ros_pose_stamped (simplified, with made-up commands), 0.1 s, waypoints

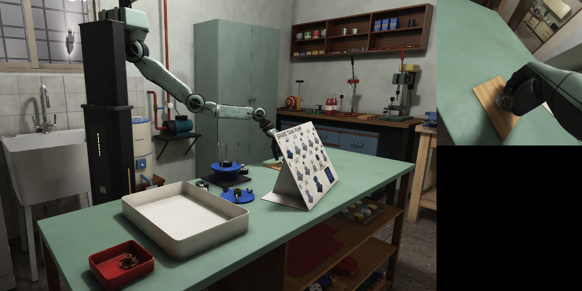R 444 -683 46, 0 0 -100, 16 -99 0, 21, tips 20 36 149, 31 77 150, 8 76 149, -13 48 80. Base. Camera -1015 -1227 457, 82 53 -22, 55 -84 0
pose: {position: {x: 0.4436, y: -0.6826, z: 0.0464}, orientation: {x: 0.997, y: 0.083, z: 0.000, w: 0.001}}
gripper: {position: 0.0212}
thumb: {thumb_x: 0.0197, thumb_y: 0.0361, thumb_z: 0.1488}
index: {index_x: 0.0308, index_y: 0.0765, index_z: 0.1500}
middle: {middle_x: 0.0079, middle_y: 0.0762, middle_z: 0.1495}
ring: {ring_x: -0.0133, ring_y: 0.0485, ring_z: 0.0798}
base: {forward: 0.0000, left: 0.0000, turn_left: 0.000}

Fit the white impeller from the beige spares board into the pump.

pose: {position: {x: 0.4437, y: -0.6831, z: 0.0358}, orientation: {x: 0.997, y: 0.083, z: 0.000, w: -0.002}}
gripper: {position: 0.0204}
thumb: {thumb_x: 0.0196, thumb_y: 0.0357, thumb_z: 0.1481}
index: {index_x: 0.0309, index_y: 0.0760, index_z: 0.1501}
ring: {ring_x: -0.0133, ring_y: 0.0485, ring_z: 0.0799}
base: {forward: 0.0001, left: 0.0000, turn_left: 0.000}
